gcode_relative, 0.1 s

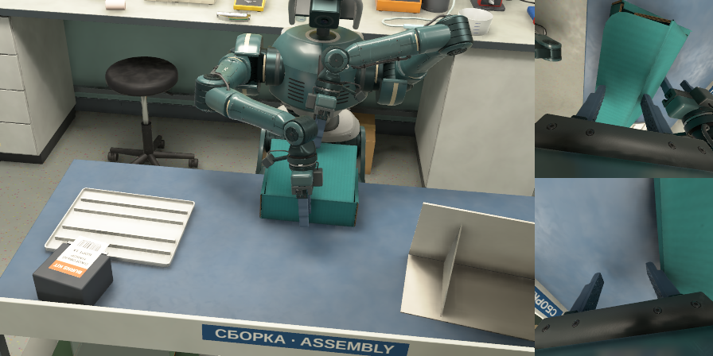R 595 -15 66, 26 12 -96, -97 6 -25, 70. L 397 -1 155, 34 -14 -93, 94 2 34, 58. Base. Camera 1801 -38 1013, -82 -5 -57, -8 100 3

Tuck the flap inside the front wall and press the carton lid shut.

T1 G91 G1 X0.0 Y0.0 Z0.0 A0.0 B0.0 C0.0 S70.0
T2 G91 G1 X4.3 Y-0.3 Z-3.1 A0.0 B0.0 C0.0 S57.7
